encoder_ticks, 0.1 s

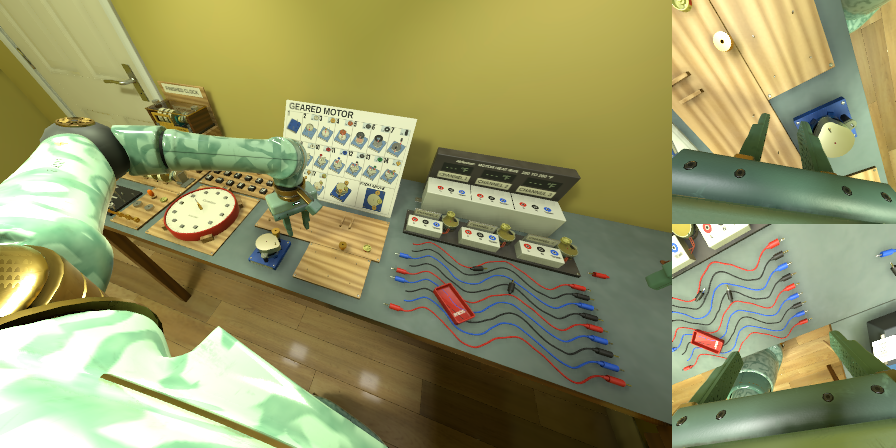R joints 96 57 -76 90 135 -129 80, 519 -355 232, 0 0 -100, 0 -100 0, 110. L joints 91 65 -98 112 110 -93 -44, 439 322 79, 0 0 -100, -87 50 0, 36. Torso joints 306. Base. Camera 147 39 532, 58 33 -74, 49 -87 0
3146,2692,1188,3077,3587,581,2958,110,3085,2785,935,3318,3296,992,1542,36,306,0,0,2048

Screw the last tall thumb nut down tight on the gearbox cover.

3146,2692,1188,3077,3588,581,2958,110,3106,2707,912,3293,3300,999,1899,36,306,0,0,2048
